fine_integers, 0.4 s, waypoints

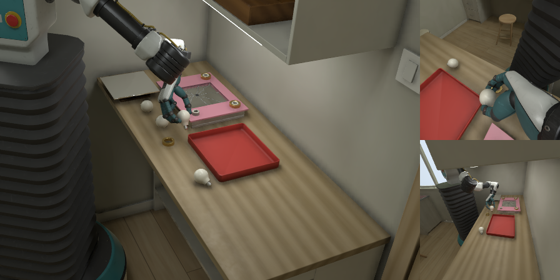R 118 -476 95, -15 -60 -79, -74 60 -31, 35, tips 15 23 124, 25 73 125, 6 73 125, -10 43 56, -22 42 51. Base. Camera -1415 -756 1033, 83 10 -55, 16 -99 6
11810,-47619,9475,10294,-24387,7241,3495,1518,2293,12375,2466,7267,12524,588,7310,12496,-1008,4294,5584,-2192,4151,5073,0,0,0

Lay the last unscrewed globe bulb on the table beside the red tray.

2747,-48612,6836,14828,-21097,9213,2012,1697,4519,11751,2236,6020,12196,582,6129,12087,-1020,4319,5573,-2118,4071,5140,1,0,1
